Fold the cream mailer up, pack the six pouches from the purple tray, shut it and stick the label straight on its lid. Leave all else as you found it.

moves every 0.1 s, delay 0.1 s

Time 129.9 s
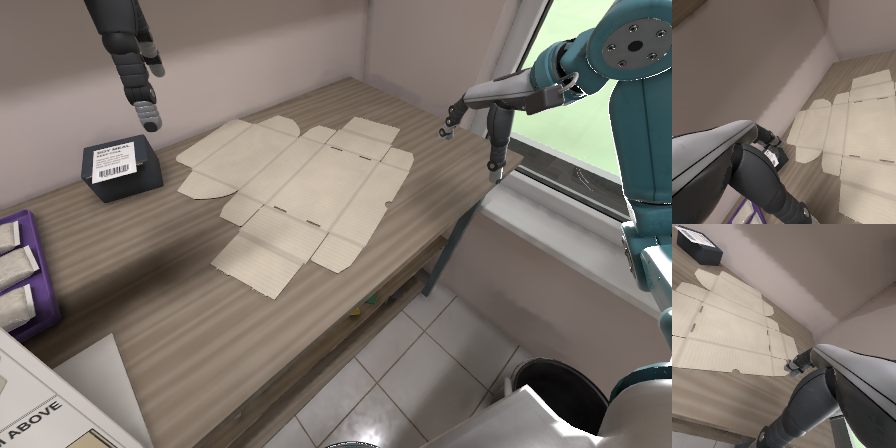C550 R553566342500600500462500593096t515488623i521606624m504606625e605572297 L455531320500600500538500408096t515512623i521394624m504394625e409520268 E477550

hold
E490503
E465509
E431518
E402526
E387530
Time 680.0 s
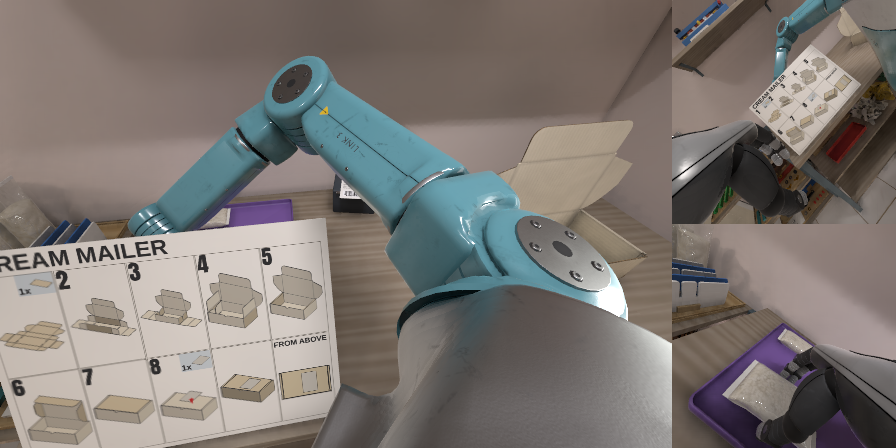C541 R420616354483599501482496598065t516506624i522586625m504587626e493530345 L409566209501599514499514401049t515485624i521421625m504421626e422563123 E438540

R515480511
R509488507
R503496502
hold
hold
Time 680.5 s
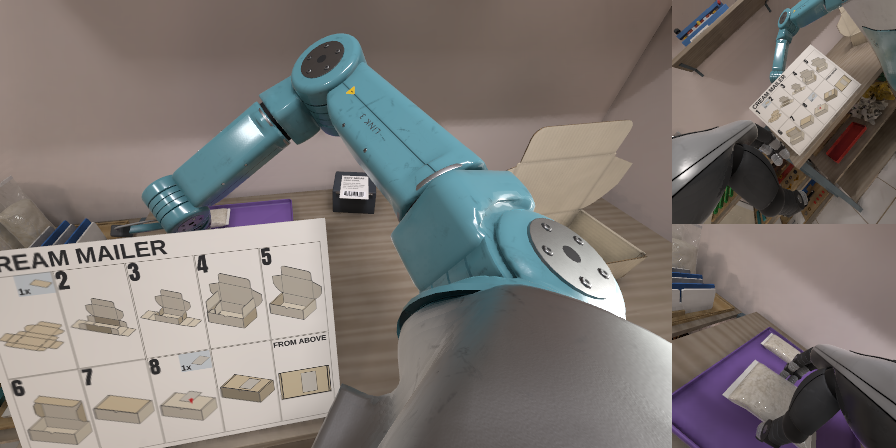C541 R426607359483599501482496598065t516506624i522586625m504587626e501525348 L409566209501599514499514401049t515485624i521421625m504421626e422563123 E438540

R521493509497503502500
R541486518494506505500
R551484521492507507500
R550485520492506507500
R549486518492506506500
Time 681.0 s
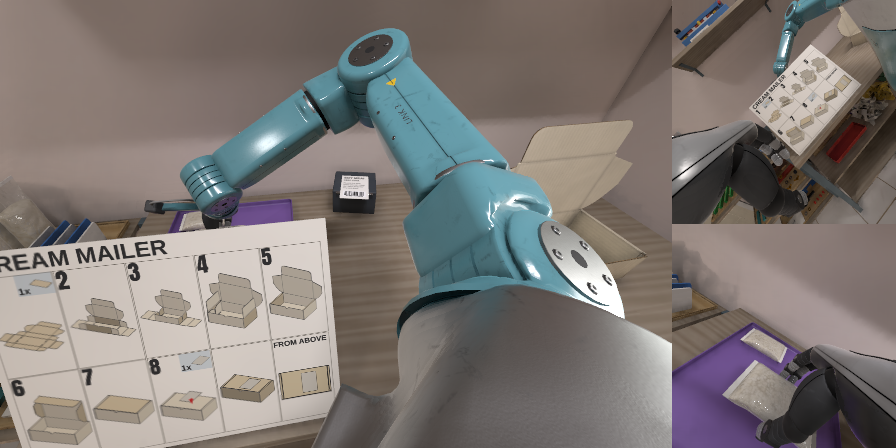C541 R440603364477597495489502599065t516506624i522586625m504587626e519525353 L409566209501599514499514401049t515485624i521421625m504421626e422563123 E438540

R550487517492507505500
R552489513492507504500
R553490509491506504500
R553493505490505504500
R554495502490504503500e551557472
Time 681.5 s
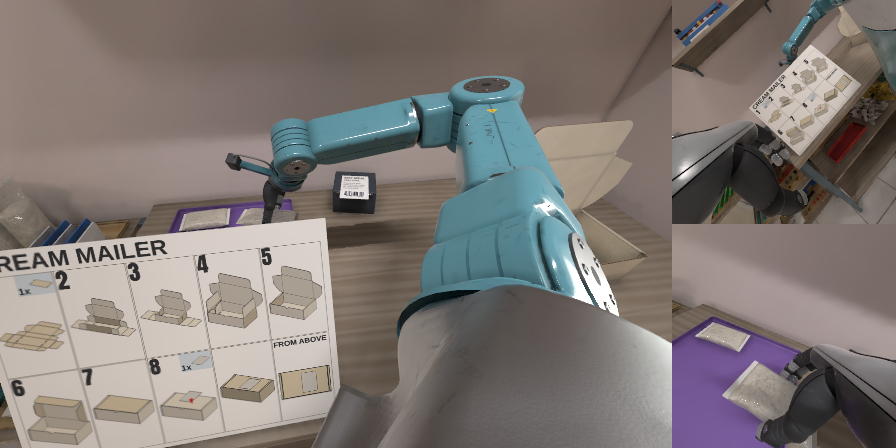C541 R467596371466593484500517599065t516506624i522585625m504587626e557539351 L409566209501599514499514401049t515485624i521421625m504421626e422563123 E438540

R554496500490504502500
R555496499490504501500
R555495497490505502500
R555496496491505501500
R554496494492506501500e522521466
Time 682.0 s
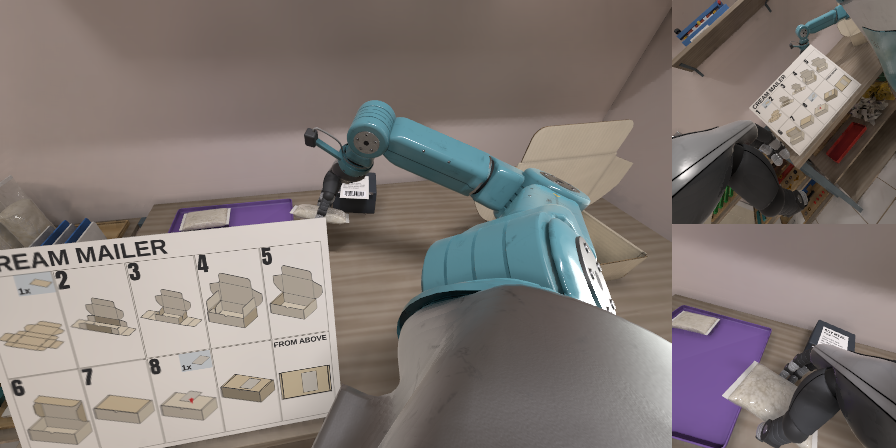C541 R496593370458586471506535594065t516506624i522585625m504587626e579566333 L409566209501599514499514401049t515485624i521421625m504421626e422563123 E438540

R554496492494508500500e522516465
R555496489497511500500e519514463
R554497487498512499500e522507460
R553497485499513499500e523500457
R553496484501514498500e520501454
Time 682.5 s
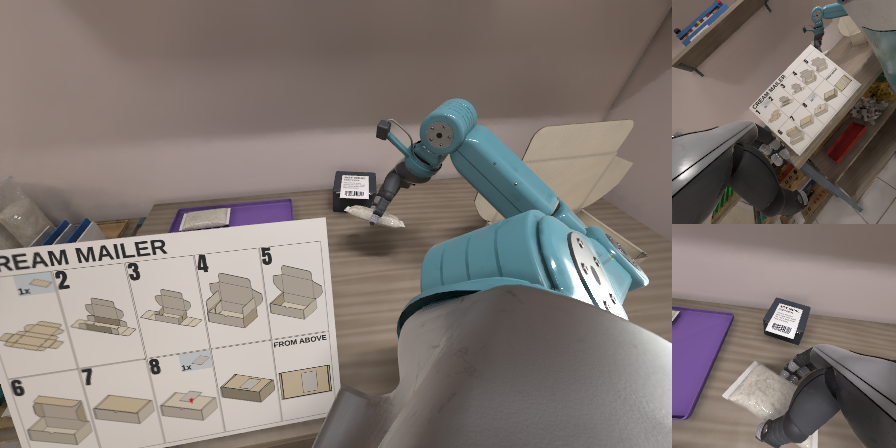C541 R524591365451582471520543588065t516506624i522585625m504587626e590576313 L409566209501599514499514401049t515485624i521421625m504421626e422563123 E438540

R553496483502515498500
R552496483501515499500
R552497483501515499500
R552497483501515498500
R552497484501514498500
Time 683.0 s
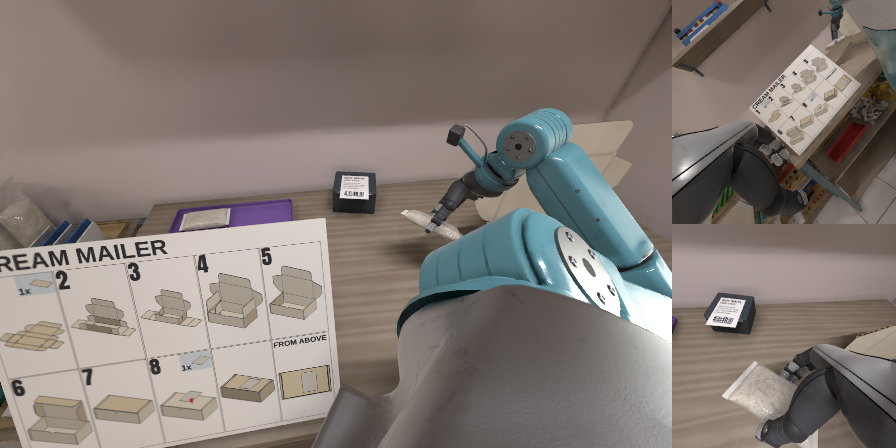C541 R552589356446583487544541580065t516506624i522585625m504587626e596579288 L409566209501599514499514401049t515485624i521421625m504421626e422563123 E438540

R552498486501515497500
R552499490501515495500
R552500495501515493500
R551502501501516491500
R550504506500516489500e501498499
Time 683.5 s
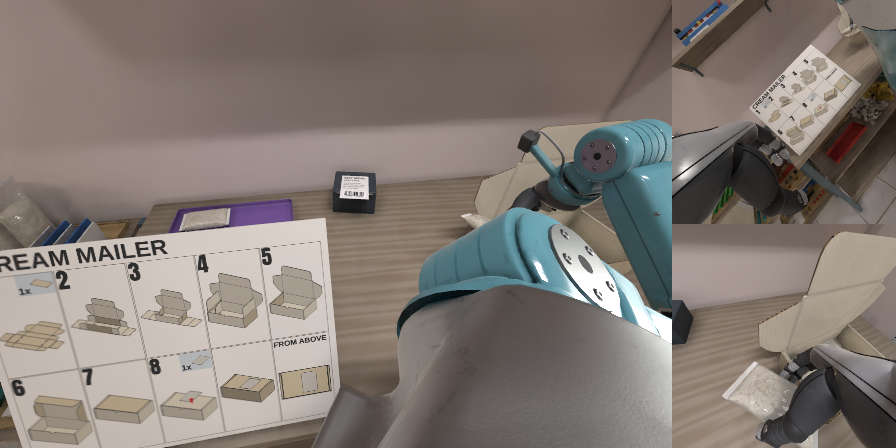C541 R581589350451587504567535566065t516506624i522585625m504587626e597578271 L409566209501599514499514401049t515485624i521421625m504421626e422563123 E438540

R548505509500515488500
R545505512500514488500
R545505513499514487500
R545505513499515487500
R545505513500515487500
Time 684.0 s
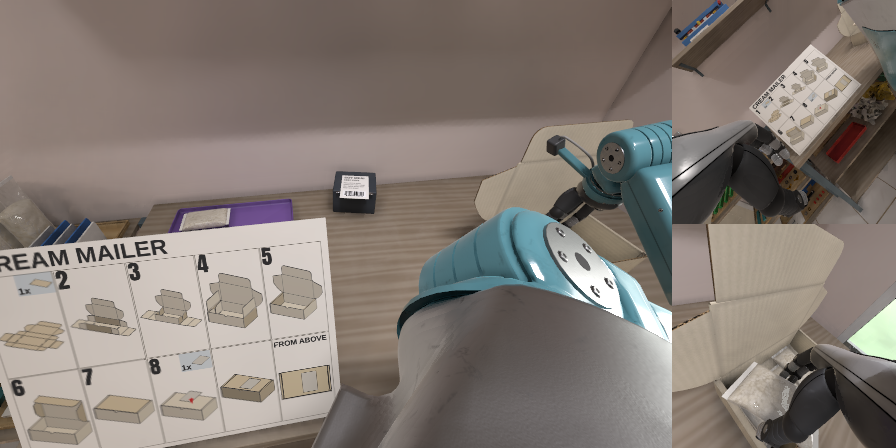C541 R607591355473595514588519544064t516507624i522585625m504587626e599575272 L409566209501599514499514401049t515485624i521421625m504421626e422563123 E438540

R544506513500514487500i498482498m501489498
R542506514500513487500
R538505513500512489500e501499517
R527505511500507493500e498505515
R516504508e497507512
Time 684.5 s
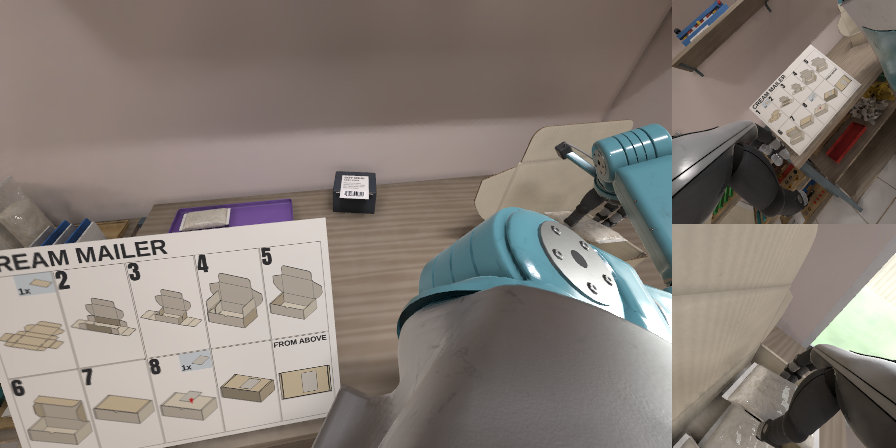C541 R632594361497599516598499520064t516507624i521585625m504587625e600571279 L409566209501599514499514401049t515485624i521421625m504421626e422563123 E438540

R507502505
hold
hold
hold
hold
R503515504
